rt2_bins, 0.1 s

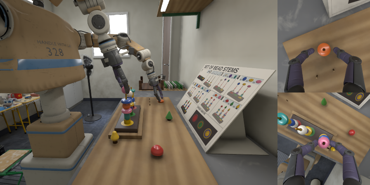R 380 -94 190, 29 13 -95, 42 -91 0, 27, tips 0 -22 146, 0 22 146. L 557 266 42, 36 -13 -92, -34 -94 0, 53, tips 0 35 146, 0 -35 147. Base. Camera 465 -577 300, -6 97 -25, 100 6 -2

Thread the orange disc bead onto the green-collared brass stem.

0 128 128 124 128 128 128 230 128 126 129 128 130 129 128 128 125 128 128 128 168 128 128 128 128 128 128 128 128 128
